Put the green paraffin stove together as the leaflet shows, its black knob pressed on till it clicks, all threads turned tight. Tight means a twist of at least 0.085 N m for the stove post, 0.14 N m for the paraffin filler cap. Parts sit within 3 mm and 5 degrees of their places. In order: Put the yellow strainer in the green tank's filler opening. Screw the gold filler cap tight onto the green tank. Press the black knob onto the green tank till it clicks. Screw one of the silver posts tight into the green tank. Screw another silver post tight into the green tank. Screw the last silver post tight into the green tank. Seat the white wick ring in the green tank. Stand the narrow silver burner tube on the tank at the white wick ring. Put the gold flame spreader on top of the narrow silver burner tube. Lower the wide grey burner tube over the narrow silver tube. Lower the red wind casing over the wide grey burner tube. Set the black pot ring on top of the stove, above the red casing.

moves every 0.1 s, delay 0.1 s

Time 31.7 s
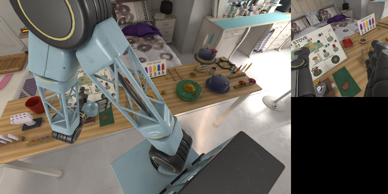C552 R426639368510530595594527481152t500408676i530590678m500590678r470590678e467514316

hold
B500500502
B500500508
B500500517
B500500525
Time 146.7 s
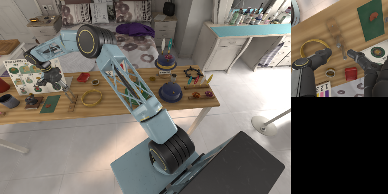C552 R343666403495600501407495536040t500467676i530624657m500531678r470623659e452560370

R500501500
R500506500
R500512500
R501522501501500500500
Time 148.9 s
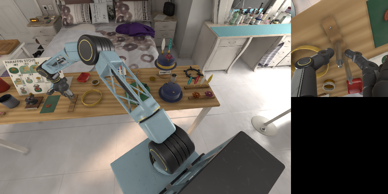C552 R343689403495600502407494536023t500476676i530624657m500522678r470622660e447570372

Rt500506500m500494500
Rt500506500m500494500
Rt500506500m500494500
Rt500504498i500499500m500493497
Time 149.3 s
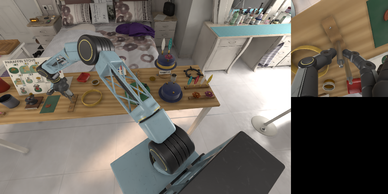C552 R343689403495600502407494536013t500481676i530624657m500517679r470622660e447570372

Rt500511495i500496503m500481491r500499501
R500498500t500518491i500493506m500470484r500495504
R500493500t500520490i500492506m500469483r500492506
R500483500t500521491i500492506m500469484r500491507
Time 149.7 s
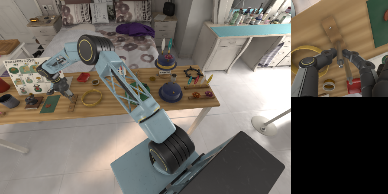C552 R343689403495600502407494536010t500482676i530620661m500515678r470619662e447569372

R501475500t500520491i500492506r500492506e507489500
R501475500i500492505r500492505
R501481500i500492505r500494504
R499489499i500492505r500495503
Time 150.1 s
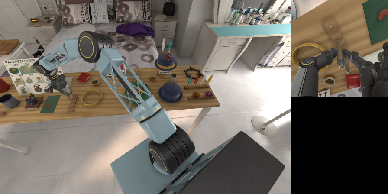C552 R343680403495600502407494536009t500483675i530610668m500515678r470608670e449565372

Ri500492505r500494503
Ri500492505r500495503
Ri500492504r500496502
Ri500494503r500496502
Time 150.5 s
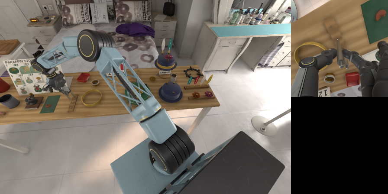C552 R343678403495600502407494536009t500483675i530601674m500515678r470602673e450565371

hold
R503498501500498500500
R509496501500495500500i500498501r500497501
R518492501500488500500
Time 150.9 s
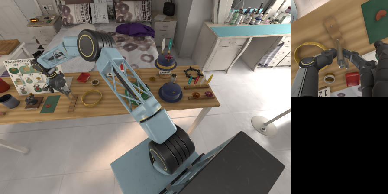C552 R344678403495600502406494534009t500483675i530596676m500515678r470599675e451563372

R528487502500481500500
R538482504500473500500r500497501
R547478505500466500500
R552476504499462500500e555478517
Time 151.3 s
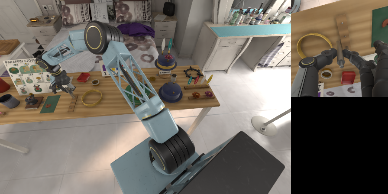C552 R356672405494600501400494504009t500483675i530595676m500515678r470595676e465554376

R555475504499461500500
R556478505499461500500
R556481505499461500500
R557487505499461500500
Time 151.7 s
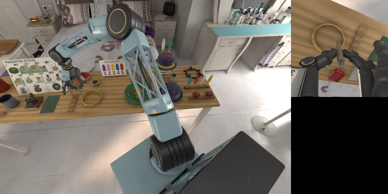C552 R379663407494600498414494450009t500483675i530595676m500515678r470594676e489546382

R558492505499460499500e555495512
R560496505499460499500e555499512
R560498505499461499500e555501510
R560499506499461499500e554503508
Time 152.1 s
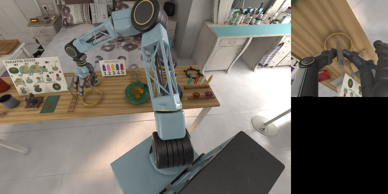C552 R403660409496600495455493411009t500483675i530595676m500515678r470594676e512544386

R560500505499461499500
R560501505499460500500
R560501504499460500500
R559502505499461499500e552509501
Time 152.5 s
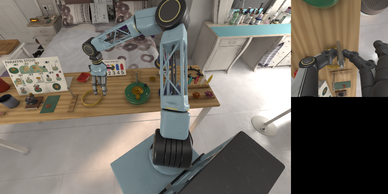C552 R428660411500600493511493401009t500483675i530595676m500515678r470594676e534545388

R558505505500461499500e550513501
R554511505500462499500
R549516503499466499500
R538519502499472499500
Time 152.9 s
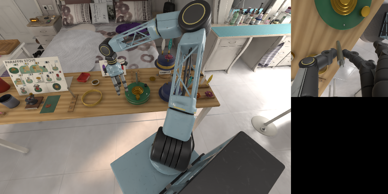C552 R451663414504600494562493421009t500483675i530595676m500515678r470594676e554551388

R526520502499480499500
R516516501500487499500
R508511501
R503506500
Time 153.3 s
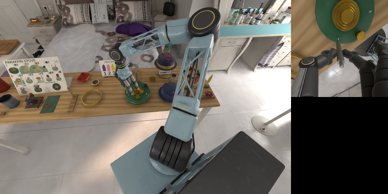C552 R461670414506600494579492440009t500483675i530595676m500515678r470594676e559554388

R501502500500500500500
hold
hold
R499500500
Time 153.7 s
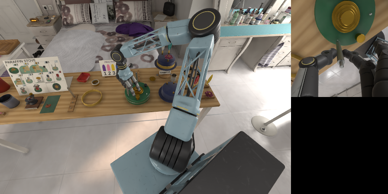C552 R462671415506600495580492441009t500483675i530595676m500515678r470594676e560555389

R499501500
R499503500
R500505500
R500507500500500499500
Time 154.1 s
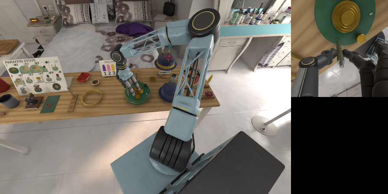C552 R462672415506600495580492441009t500483675i530595676m500515678r470594676e559556389

R500508500e499506504
R500507500
R500506500
R500504500501500500500
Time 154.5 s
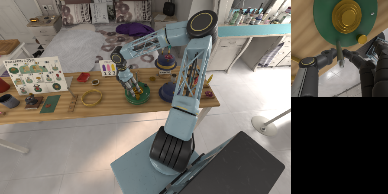C552 R462675415507600495580491441009t500483675i530595676m500515678r470594676e559557391

hold
R500500500
hold
hold
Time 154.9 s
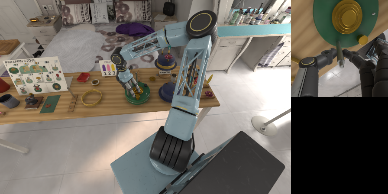C552 R462676415507600495580492441009t500483675i530595676m500515678r470594676e559557391

R500501500500520500500
R500501501500540500500e496488494
R500501501500550500500
R501501501500550500500
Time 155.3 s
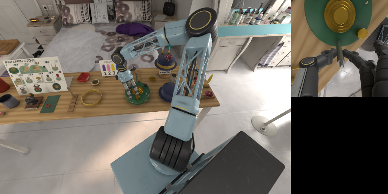C552 R462676415504600493546492412009t500483675i530595676m500515678r470594676e557553388

R501501501500550500500
R501501500500550500500e494480487
R502501500500550501500
R501501500500550501500
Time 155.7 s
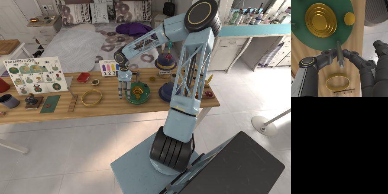C552 R462676415498600492476492403009t500483675i530595676m500515678r470594676e553544383

R501501500499550500500
R501501499499550500500e484477484
R501501499500549500500
R501501499500549500500
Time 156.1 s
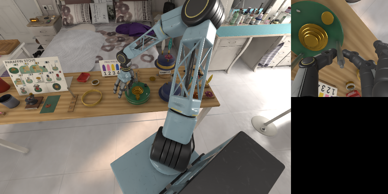C552 R462676415493600495418492443009t500483675i530595676m500515678r470594676e546534376

R501501499500550500500
R501501498500550500500e473479481
R501501498500549500500
R500501498500548500500
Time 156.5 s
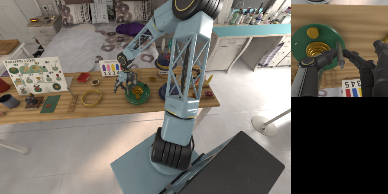C552 R462676415492600501401492512009t500483675i530595676m500515678r470594676e535525367

R500501498500548500500
R500501498499548500500
R500501498499548500500e469489486
R499501498500547500500
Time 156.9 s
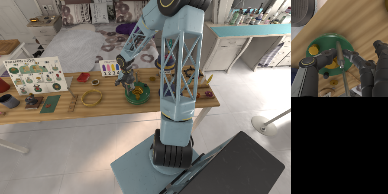C552 R462676415494600506432492573009t500483675i530595676m500515678r470594676e522519360

R499501498500547499500
R499501499500547499500
R499501499500548500500e472497489
R499501499500548500500
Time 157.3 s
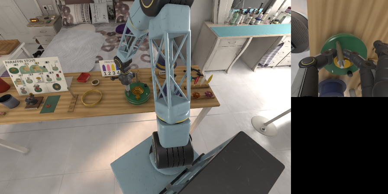C552 R462676415499600508494491599009t500483675i530595676m500515678r470594676e510516354

R499501499500548500500
R498501500499549499500
R498501500500550499500
R498501500500550500500e477503496
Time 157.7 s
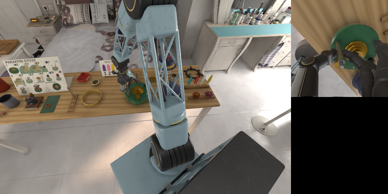C552 R462676414505600507560492579009t500483675i530595676m500515678r470594676e498516350

R499501500500551500500
R499501501500553500500
R499501501500554499500
R499501501500555500500e482506499
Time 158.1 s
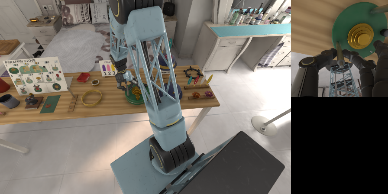C552 R462676414508600502598492516009t500483675i530595676m500515678r470594676e490517349

R499501502500555500500
R500501501500556500500
R500501502500557500500
R500501501500545500500
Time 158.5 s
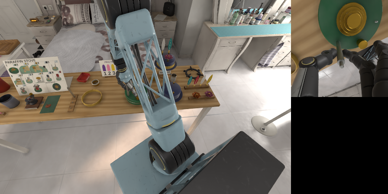C552 R462676415507600495579492439009t500483675i530595676m500515678r470594676e483519347

R500501501500522500500
hold
hold
Rt500515494m500475489
Rt500505498m500491497
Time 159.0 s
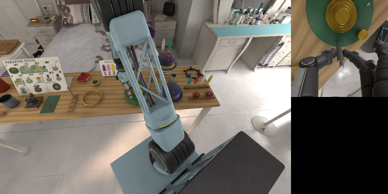C552 R461676415506600494565492425012t500482676i530595676m500517679r470594676e481520347

R500500500t500499500m500500501
Rm500501500
R501500500t500499500
R501500500500496500500t500499500m500500499
R500500500500477500500t500497500m500502499
R500500499500456500500t500493500i500510495m500507499r500510495e515497504
R500499499500445500500t500491500i500517491m500509499r500519489
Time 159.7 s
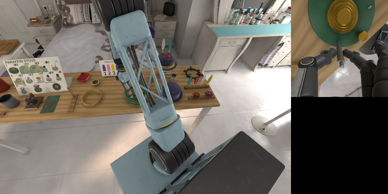C552 R461676415507600496580492441016t500480676i530595676m500519678r470594676e484519347

R501499499500443500500t500493500i500517490m500507500r500520489
R500500498500444500500t500496500i500516489m500503500r500519487
R500500499500445500500t500499500i500513490r500512491
R501500499500446500500i500511491r500509493
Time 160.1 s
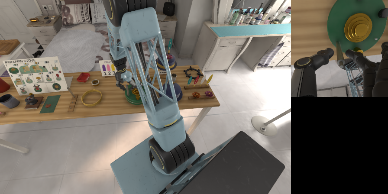C552 R462676414508600502598492518031t500472676i530615665m500526678r470617663e491517348

R501500500500448500500i500507494e523496506
R501500499500449500500i500504496
R501499500500450500500r500501499
R501500499500450500500
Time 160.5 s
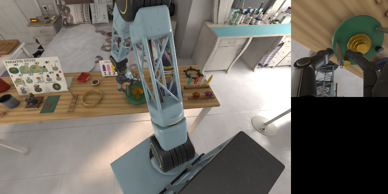C552 R462676414505600507559491581031t500472676i530623658m500526678r470624657e500516351

R501500499500451500500
R501500500499452501500i500501500
R501500501499453501500e532503512
R501500501500453500500
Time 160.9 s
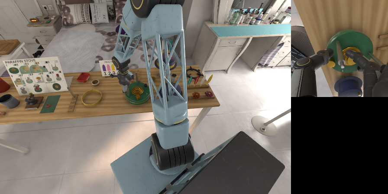C552 R462676414499600508492492599031t500472676i530625656m500526678r470625657e511516355

R501500501500453500500
R501500500500453500500e533508515
R501500501500453501500
R501500501499452501500
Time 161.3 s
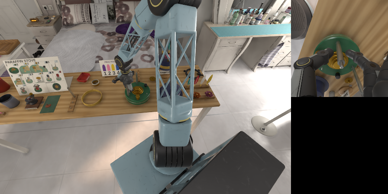C552 R462676415495600506431492571031t500472676i530625657m500526678r470625657e524519360

R500500501499452500500
R500501501500453500500
R500501501500452500500
R500500501500451500500e533522521
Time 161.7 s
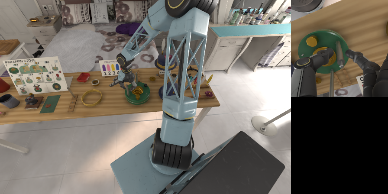C552 R462676415492600501401492510031t500472676i530625657m500526678r470625657e536525368

R499500501500450500500
R500500501500451501500
R499500500500451500500
R499500500500451500500
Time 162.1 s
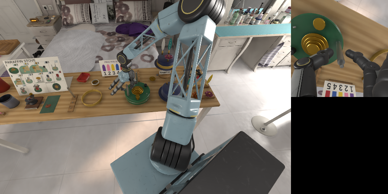C552 R462676415493600495419492442031t500472676i530625657m500526678r470625657e548535376

R498501501500450500500e518527520
R499501500500450500500
R499501500500451500500
R499500500500451500500e510523515
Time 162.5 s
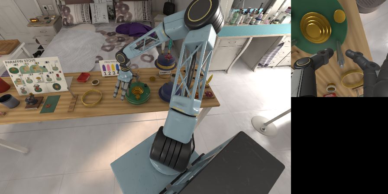C552 R462676415497600492469492405031t500472676i530625657m500526678r470625657e553543382

R499500499500451500500
R500500499500450500500e507521513
R499500499500450499500
R499500499501451499500e505519510
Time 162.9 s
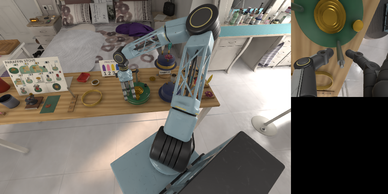C552 R462676415504600492547492412031t500472676i530625657m500526678r470625657e558554389

R499501499501462500500
R500500499500481500500
R500499499500495500500
hold
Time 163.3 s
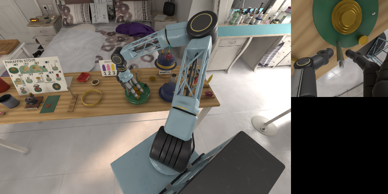C552 R462676415507600495580492441031t500472676i530625657m500526678r470625657e559558391

R500500500
R500500500t500503500m500498500
Rt500505500m500496500
R500499499
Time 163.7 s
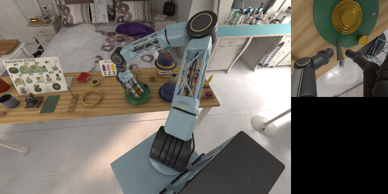C552 R462676415507600495580492441027t500474676i530625657m500525678r470625657e559558391

Rt500505500m500496500
Rt500505500m500496500
Rt500505500m500496500
Rt500505500m500496500
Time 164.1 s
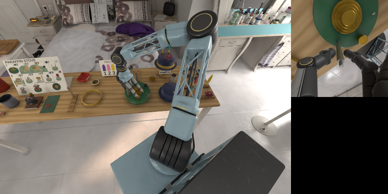C552 R462675415507600495580492441017t500480676i530625657m500520678r470625657e559557391

Rt500505500m500496500
Rt500499500m500496500
Rm500496501
R501500500500505500500t500508497i500498501m500490496r500497502
R500500500500514500500t500517494i500495504m500480491r500493506
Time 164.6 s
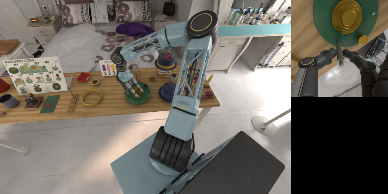C552 R462675415507600495580492440014t500480676i530625657m500517678r470625657e559557390

R500500500500527500500t500523490i500492506m500472485r500493506
R500500500500539500500i500492506r500492506e495487494
R501499500499546500500t500522490i500492506m500471485r500492506
R501500500499549500500i500492506r500492506
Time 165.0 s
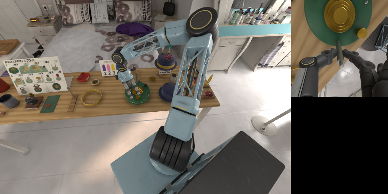C552 R462676415504600493547492412009t500483675i530616663m500515677r470616664e557552388

R501500499500550500500i500492505r500492505e492479487
R501499499500550500500t500521491i500492505r500492505
R501500499500550500500i500492505r500492505
R500500499500551500500i500492505r500492505e487477484
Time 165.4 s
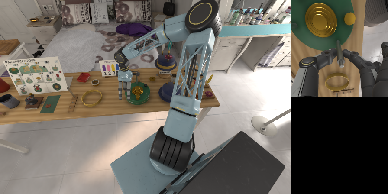C552 R462676415498600492477492403009t500483675i530607669m500515677r470607670e552543382

R500500499500551500500i500492505r500492505
R500500499499550501500i500492504r500494503
R499500499500549500500
R499500498500549500500
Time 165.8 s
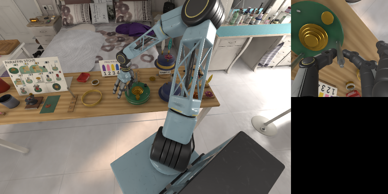C552 R462676415493600495418492444009t500483676i530598675m500515677r470598675e545533374

R499500498500548500500i500497501r500498500e475479482
R499500499500548500500
R499500499500548500500r500498501
R499500499500548500500
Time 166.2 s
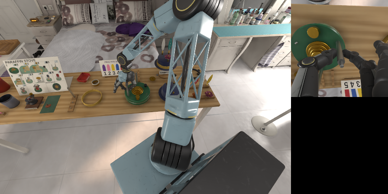C552 R462676415492600501401492510009t500483676i530594676m500515677r470595676e533524366

R499500499500548500500
R499500500500548500500
R499500500500547500500e471490486
R499500501500546500500
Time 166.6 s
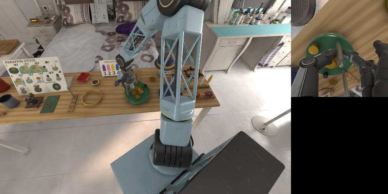C552 R462676415494600505431492572009t500483676i530594676m500515677r470595676e520518360

R500501501500546500500
R500501500500547500500
R500500500500547500500
R500501501500548499500e473498490
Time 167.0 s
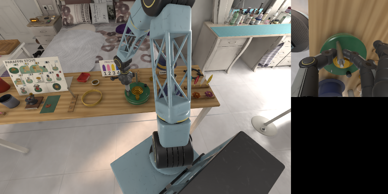C552 R462676415499600508491492599009t500483676i530594676m500515677r470595676e509516354

R500501501500549499500
R500501501500550499500
R501501501500550500500
R501501501500551499500e478502495
